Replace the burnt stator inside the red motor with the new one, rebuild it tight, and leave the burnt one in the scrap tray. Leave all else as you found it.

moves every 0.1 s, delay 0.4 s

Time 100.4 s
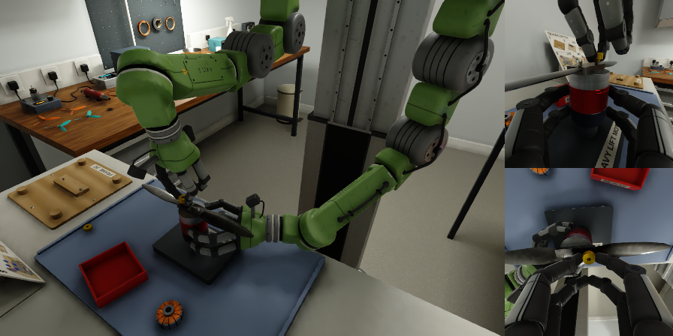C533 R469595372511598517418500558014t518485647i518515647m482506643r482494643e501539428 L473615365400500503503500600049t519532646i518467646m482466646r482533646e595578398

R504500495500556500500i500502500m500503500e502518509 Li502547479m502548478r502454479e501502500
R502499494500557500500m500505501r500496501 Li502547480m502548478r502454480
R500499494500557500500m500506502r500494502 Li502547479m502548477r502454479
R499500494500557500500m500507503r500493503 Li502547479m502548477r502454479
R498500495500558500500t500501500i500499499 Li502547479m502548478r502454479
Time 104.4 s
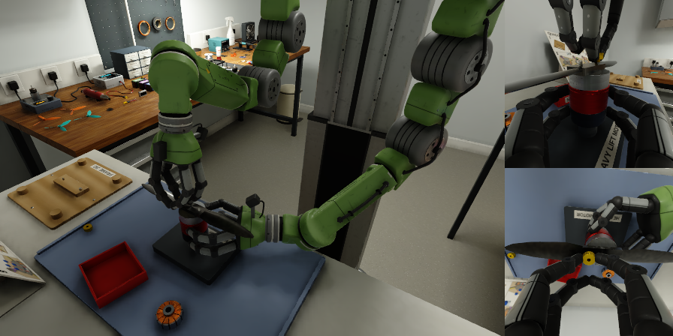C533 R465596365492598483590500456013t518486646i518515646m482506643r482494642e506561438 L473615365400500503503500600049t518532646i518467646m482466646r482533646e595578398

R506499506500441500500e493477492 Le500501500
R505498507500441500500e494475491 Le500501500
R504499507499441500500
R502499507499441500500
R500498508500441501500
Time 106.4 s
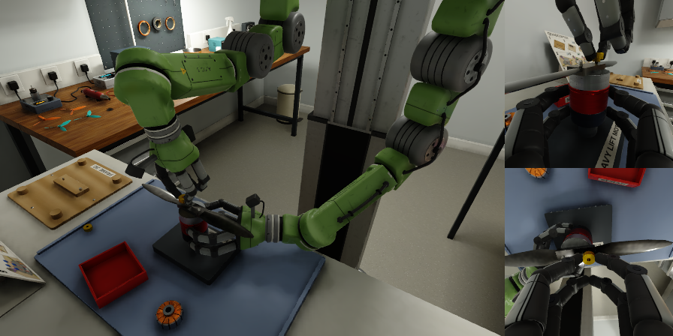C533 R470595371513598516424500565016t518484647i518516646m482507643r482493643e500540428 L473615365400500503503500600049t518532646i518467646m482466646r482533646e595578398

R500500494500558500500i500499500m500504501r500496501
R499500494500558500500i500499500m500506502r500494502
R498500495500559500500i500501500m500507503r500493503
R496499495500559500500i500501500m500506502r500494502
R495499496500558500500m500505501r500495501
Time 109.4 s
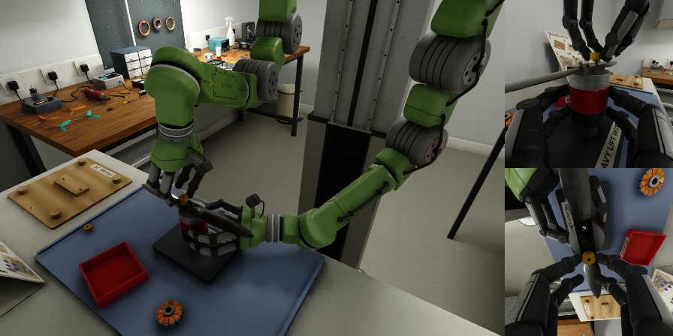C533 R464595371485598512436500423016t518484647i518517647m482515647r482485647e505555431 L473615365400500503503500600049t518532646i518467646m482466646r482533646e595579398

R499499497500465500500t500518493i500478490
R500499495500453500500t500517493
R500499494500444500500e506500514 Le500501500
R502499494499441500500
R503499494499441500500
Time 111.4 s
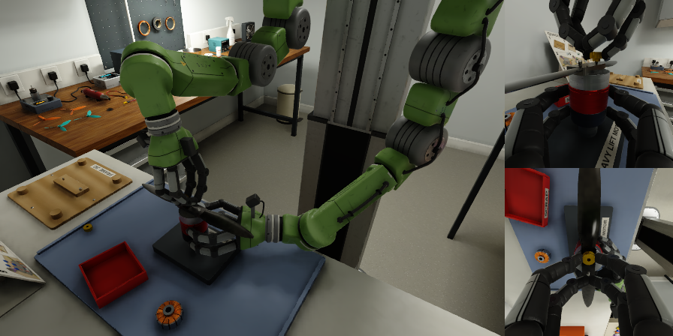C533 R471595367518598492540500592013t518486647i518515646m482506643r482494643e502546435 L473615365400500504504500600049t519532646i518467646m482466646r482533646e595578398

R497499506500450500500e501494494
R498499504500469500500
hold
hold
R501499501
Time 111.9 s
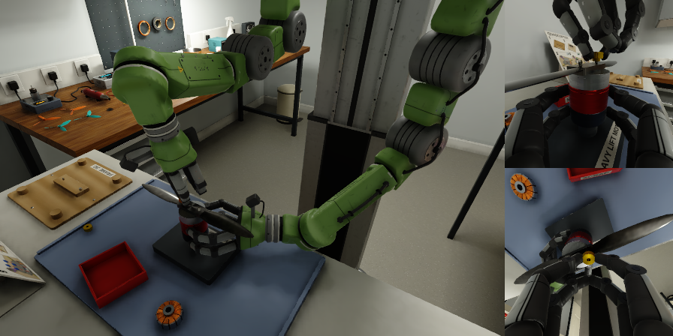C533 R470595371515598513437500577013t518486647i518515646m482506643r482494643e500541429 L473615365400500503503500600049t519532646i518467646m482466646r482533646e594578398

Rt500513495i500483493m500490496r500510496
R501498501500501500500t500504499i500494498m500497499r500503499
R501498501500504500500t500499500i500501500m500501500r500499500
R502498500500514500500t500499500i500501500r500499500
R503498498500526501500t500499500i500502500m500502500r500498500
R504499496499540501500t500499500i500502500m500502500r500498500
R504499495499552500500t500498499i500503500m500503500r500497500e499514506
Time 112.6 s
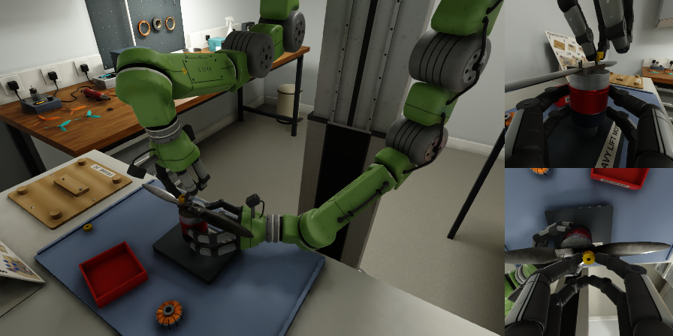C533 R469595372512598517418500558014t519485647i518515646m482506643r482494643e501539428 L473615365400500503503500600049t519532646i518467646m482466646r482533646e594578398

R503500495500557500500t500498499
R501500494500558500500i500501500m500505501r500495501
R500500494500559500500m500507502r500493502
R499499494500559500500m500507503r500493503
R498499495500558500500m500506502r500495502
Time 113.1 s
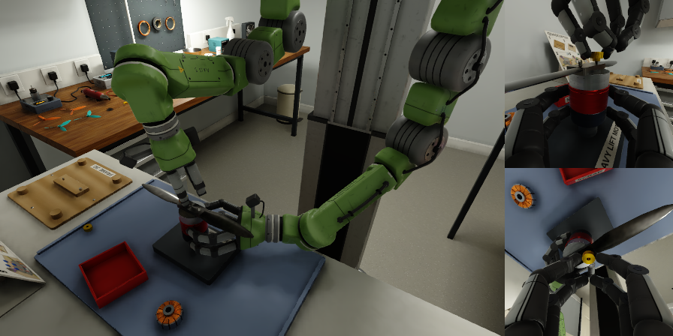C533 R471595370517598509454500589019t519482647i518518647m482508643r482492643e500544430 L473615365400500503503500600049t519532646i518467646m482466646r482533646e594578398

R496499495500558500500r500497501
R495499496500559500500r500498501
R494499498500559500500
R495500500500558500500
R495499501500558500500
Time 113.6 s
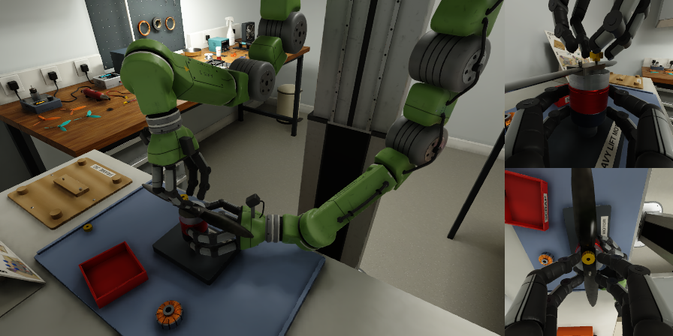C533 R470595366515598487565500576023t519481646i518520647m482517646r482483646e502557435 L473615365400500503503500600049t519532646i518467646m482466646r482533646e595578398

R494499502500559500500
R495500504500559500500
R496500505500558500500
R497499506500558500500
R498499506500558500500
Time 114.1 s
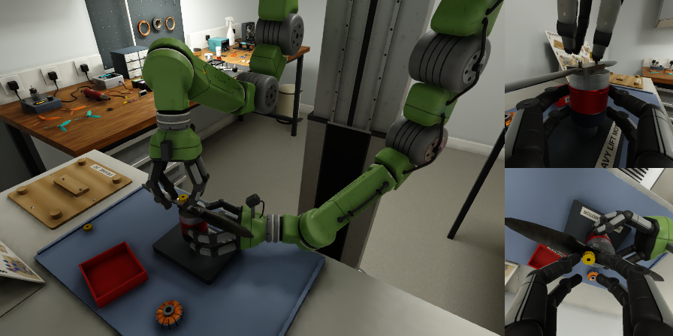C533 R466595365496598481598500478023t519481646i518520647m482519646r482481647e505565437 L473615365400500503503500600049t519532646i518467646m482466646r482533646e594578398

R499499507500558500500e499488492 Le500499500
R501500507500559500500e499479494 Le498499500
R503499508500557500500e498476494 Le499499499
R503500506500546501500e498480495 Le499500499
R503501504500533501500e498486496
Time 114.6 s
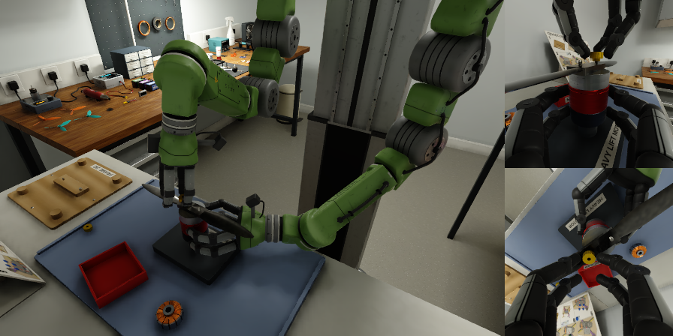C533 R463595367481598495526500403023t519481646i518520647m482519646r482481647e505567433 L473615365400500503503500600049t519532646i518467646m482466646r482533646e594578398

R502500503500518500500e499492498 Le498498499
R501499501
hold
hold
R501499500500499500500t500503500i500497500m500498501r500504500
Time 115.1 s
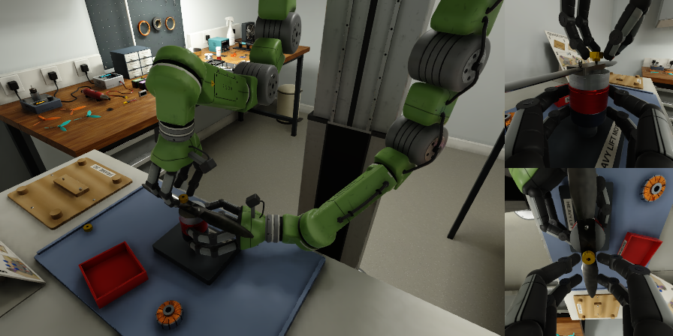C533 R464595371483598511444500417023t519481646i518520647m482519646r482481647e505556430 L473615365400500503503500600049t519532646i518467646m482466646r482533646e594578397

R501499500500498500500t500505500i500495500m500496501r500506500
R501499500500497500500i500495500m500496500e501497502 Le500501500
R501499501500496500500t500499500i500495500m500495500r500504500e501497502
R501499500500495500500t500504499i500495498m500495498r500505498e501499502
R500500500499492500500t500510496i500486494m500487495r500513494e501501502
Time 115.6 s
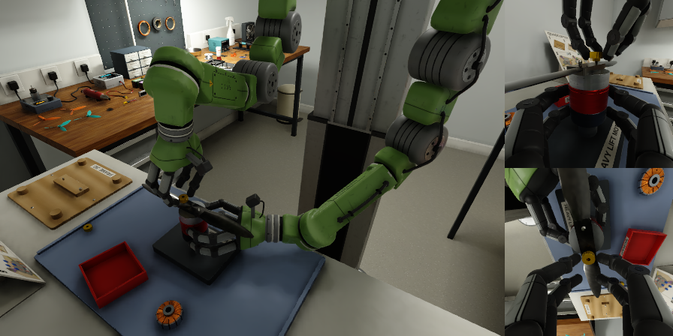C533 R464595371485598513436500423020t519482646i518518647m482518647r482483647e504556430 L473615365400500503503500600049t519532646i518467646m482466646r482533646e594577397

R500500499500480500500t500516494i500478490m500481491r500520490
R500499497500468500500t500516493i500478490m500482491r500518491
R500499496500457500500t500516493i500476489
R500499495500449500500t500516493r500514493
R501499494499446500500
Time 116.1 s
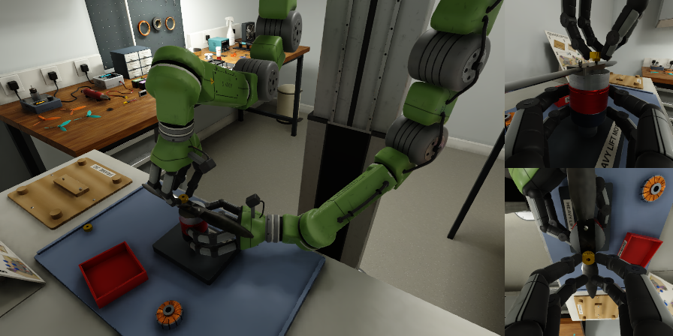C533 R464595371484598511443500418015t519484647i518515647m482510645r482491645e505555431 L473615365400500503503500600049t519532646i518467646m482466646r482533646e594578397

R503499494499446500500
R504499495500446500500
R505499495500445500500
R506499496500445500500
R507499498500445500500
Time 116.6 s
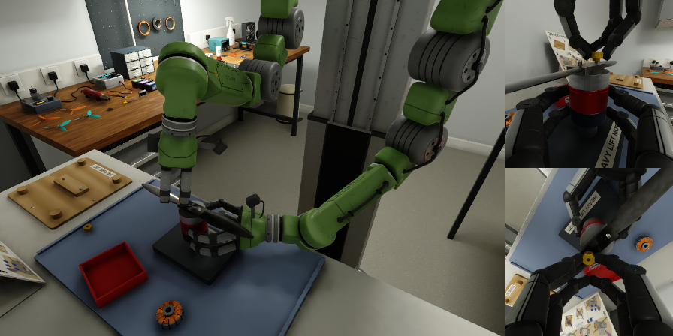C533 R463595367482598494530500405013t519485646i518515646m482506643r482496643e507557436 L473615365400500503503500600049t519532646i518467646m482466646r482533646e594578397

R507499499500445500500
R508499500499446500500
R508499501499446500500e495487497 Le500501500
R507499503500445500500
R507499504500445500500
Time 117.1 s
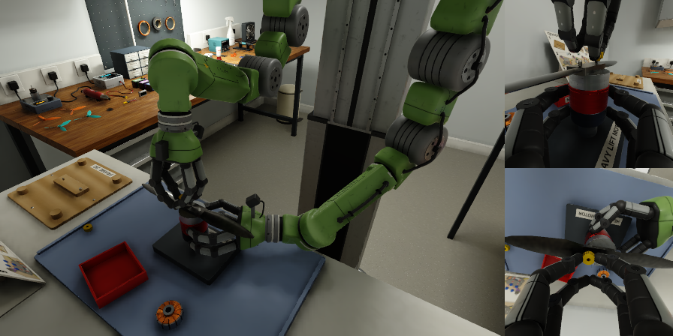C533 R466595364496598481597500476013t519485646i518515646m482506643r482496643e507555440 L473615365400500503503500600049t519532646i518467646m482466646r482533646e594578397

R506499505500445500500
R505499506500445501500
R504499507500445501500e493489489
R503499507500445500500e493490488
R502499507500446500500e494489488 Le498498499
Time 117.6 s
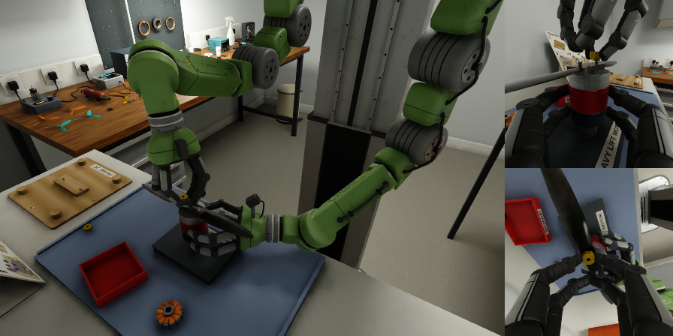C533 R470595365514598486572499570013t519485646i518515646m482506643r482496643e504549437 L473615365400500503503500600049t519532646i518467646m482466646r482533646e594578397

R500499507500448500500e496491490
R499499506500454500500e497494492 Le500501500
R500498504500472500500e499498495
R501498502500490500500
R501497500
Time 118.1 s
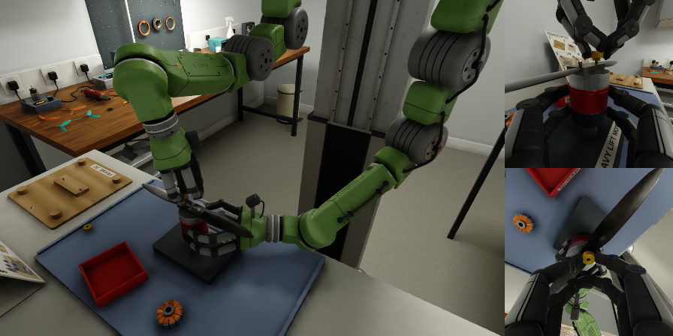C533 R471595369519598504479500598013t519485646i518515646m482506643r482496643e501542432 L473615365400500504504500600049t519532646i518467646m482466646r482533646e594577397

R501496500
R501495501
R501495501t500517493i500477490
hold
hold
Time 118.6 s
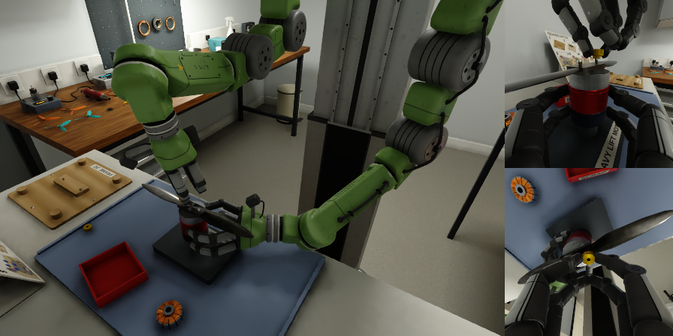C533 R471594370517598511447500585013t519485646i518515646m482506643r482496643e500541429 L473615365400500503503500600049t519532646i518467646m482466646r482533646e594578397

hold
R500493501
R496487503500503500500
R485486510500510500500e494498502
R473490517500517500500
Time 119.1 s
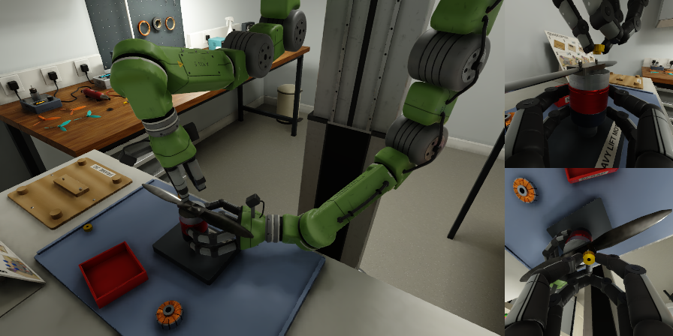C533 R471593371517598511448500585013t519486646i518515647m482506643r482496643e500540429 L473615365400500503503500600049t519532646i518467646m482466646r482533646e594578397

R463494523500523500500
R457499526500527500500
R455504527500528500500
R456508527500527501500
R457514526501527501500
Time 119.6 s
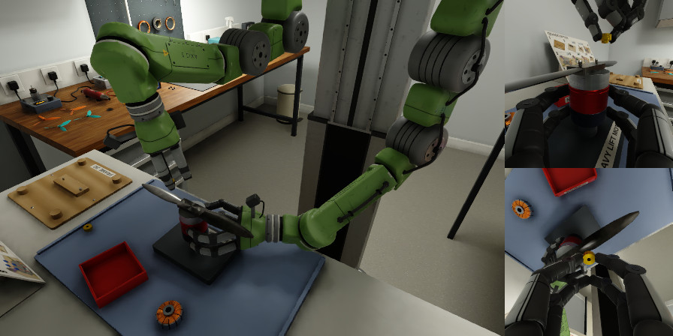C533 R462588375519598507464500593013t519486646i518515647m482506643r482496643e498538430 L473615365400500503503500600049t519532646i518467646m482466646r482533646e594578398

R459519525501526501500
R462525523500524501500
R465531522500522501500
R470537519500519501500
R476542515500516502500
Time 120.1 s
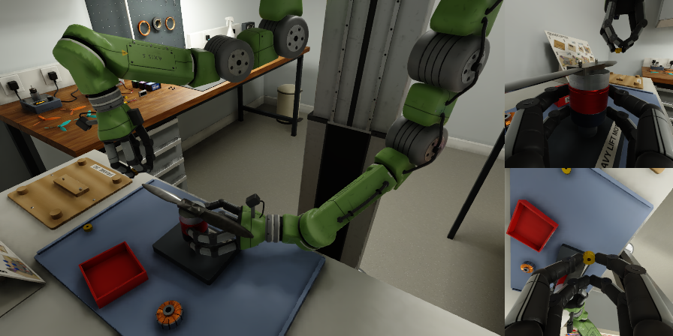C533 R437593388521598497515500599013t519486646i518515647m482506643r482496643e488543434 L473615365400500503503500600049t519532646i518467646m482466646r482533646e594578398

R483545510500511502500
R490545506500507501500
R496537503500504501500
R499527501
R501517500
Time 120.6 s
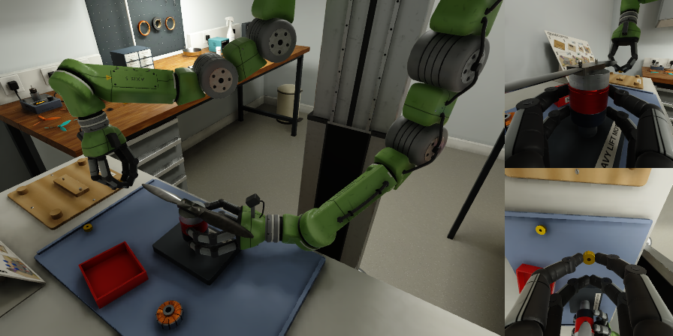C533 R420612398518598491549499587013t519486646i518515647m482506643r482496643e479554436 L473615365400500503503500600049t519532646i518467646m482466646r482533646e595578398

R502511500
hold
R502501500500500501500
hold
hold
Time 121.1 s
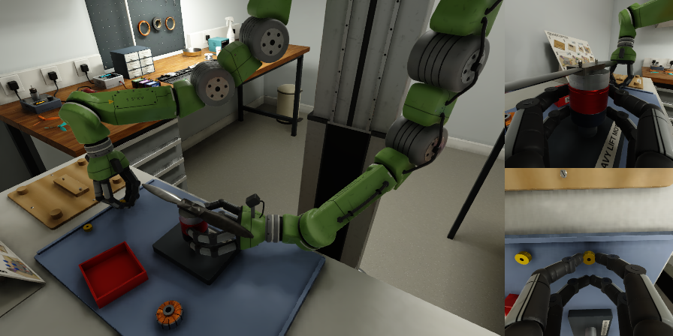C533 R418627399518598490553499585013t519486646i518515647m482506643r482496643e477559437 L473615365400500503503500600049t519532646i518467646m482466646r482533646e595578398

hold
R501499500
R501499500500501500500t500508497i500488496m500492497r500507497
R501499500500502500500t499500500i500499500m500499500r500501500
R501499500500502500500t500499500i500501500m500501500r500499500
R501499500500502500500t500499500i500502500m500501500r500499500
R501495500500502500500t500499499m500502499r500498499
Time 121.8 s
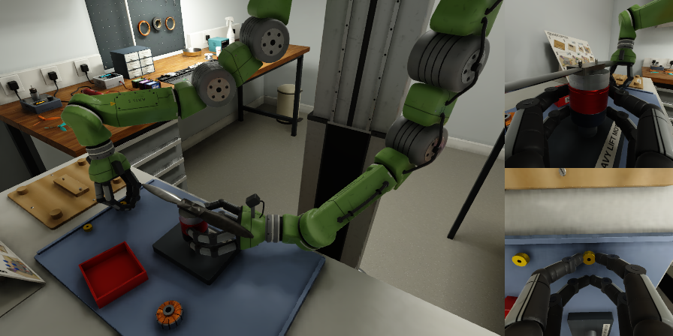C533 R418629399517598490553500585013t519486646i518515647m482506643r482496643e478560437 L473615365400500503503500600049t519532646i518467646m482466646r482533646e595578398

R501489500t500498500i500503500m500502500r500498500
R502480500t500492499i500508499m500511501r500487501
R504471499t500487500i500512499m500518502r500480502
R507461497500500501500t500483500i500516500m500523502r500476503
R512454493t500488500r500482502
